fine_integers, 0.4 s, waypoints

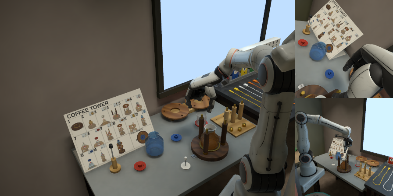R 447 -247 240, 2 3 -100, 96 27 2, 48, tips 22 19 177, 21 113 178, 9 62 106, -14 57 94, -30 55 85. Base. Camera -84 663 935, 59 -62 -52, -75 -66 -7
44691,-24745,23971,-19024,-24978,-489,4770,2180,1868,17689,2146,11337,17829,898,6200,10574,-1395,5700,9364,-3010,5521,8482,0,0,0

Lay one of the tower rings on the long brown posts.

57183,-33578,18529,-22636,-22576,-1100,4785,2171,1848,17688,2148,11358,17831,896,6200,10586,-1409,5781,9288,-2973,5515,8496,1,5,0
